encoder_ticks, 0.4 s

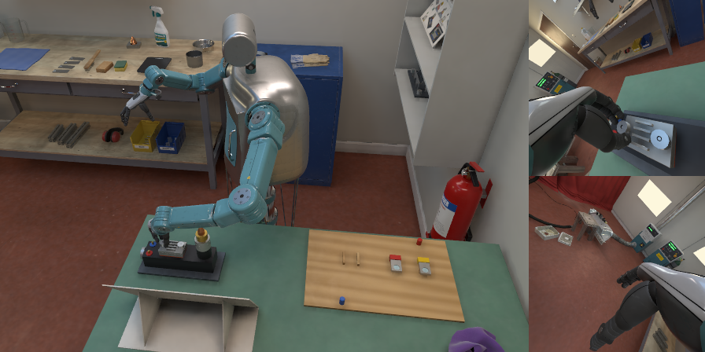R joints 29 47 -16 118 40 -90 30, 472 -315 249, 0 0 -100, 100 0 0, 96, tips 15 -12 123, 21 106 124, 4 106 125. L joints 58 66 -77 93 103 -44 -49, 439 304 121, -1 1 -100, -46 89 1, 28, tips 15 -25 124, 24 -68 125, 6 -68 125. Torso joints 450. Base. Camera 338 1417 1283, -19 -75 -64, -97 25 -1
2376,2581,1871,3393,2503,1029,2395,96,15,-12,123,21,106,124,4,106,125,2704,2794,1168,3110,3217,1546,1487,28,15,-25,124,24,-68,125,6,-68,125,450,0,0,2048

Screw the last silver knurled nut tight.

2376,2581,1870,3393,2502,1029,2394,96,15,-12,123,21,106,124,4,106,125,2676,2846,1145,3278,2726,1646,2237,27,15,-26,124,24,-68,125,6,-68,125,450,0,0,2048
